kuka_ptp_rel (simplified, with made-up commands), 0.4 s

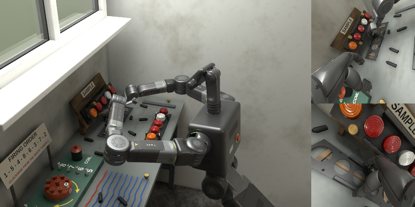R joints 96 26 -92 70 -113 56 -140, 688 -115 32, 0 0 -100, 98 22 0, 88, tips 16 -7 124, 21 97 127, 4 94 125, -13 94 122, -27 94 107. L joints 114 44 -90 105 83 -66 34, 539 121 167, -1 1 -100, -86 50 2, 72, tips 15 -3 124, 24 -90 125, 7 -90 125, -10 -40 66, -21 -40 60. Torso joints 190. Base. Camera -294 1261 1132, 39 -77 -51, -88 -47 2

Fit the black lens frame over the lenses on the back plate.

R: PTP_REL {A1 1.71, A2 4.05, A3 0.04, A4 8.12, A5 -1.02, A6 2.69, A7 3.80}
R: GRIP(73.2)
R: SET_thumb({thumb_x -0.9, thumb_y 0.3, thumb_z 0.3})
L: PTP_REL {A1 0.02, A2 0.03, A3 0.00, A4 0.08, A5 -0.02, A6 -0.01, A7 0.06}
L: GRIP(72.3)
